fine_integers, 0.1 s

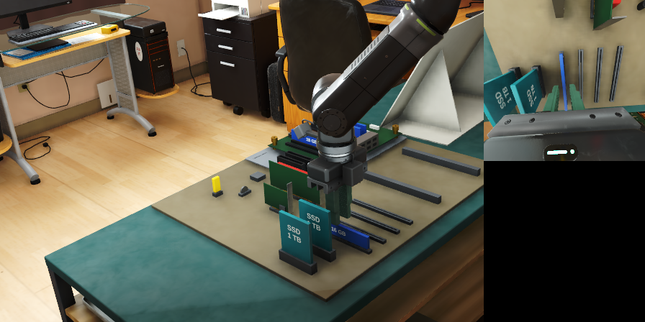R 426 193 64, 0 0 -100, -1 -100 0, 20. Base. Camera -230 970 670, 69 -58 -43, -68 -73 -10
42615,19346,6378,31382,-113,-29,2040,0,0,0

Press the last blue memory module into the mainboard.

42621,19379,6344,31386,-108,-29,2040,2,5,2
